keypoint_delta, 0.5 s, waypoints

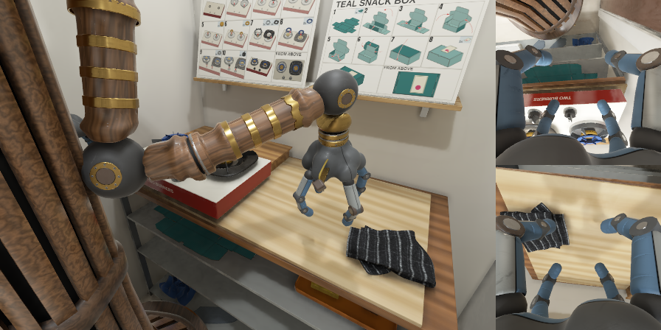R 206 376 507, 16 98 12, -28 -7 96, 104, tips 0 -62 179, 62 0 179, 0 61 179, -62 0 179. L -529 379 710, 9 99 11, -99 10 -10, 120, tips 0 70 179, 69 0 179, 0 -69 179, -69 0 179. Base. Camera 1362, -1 47 88, 100 1 0

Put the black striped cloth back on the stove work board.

done
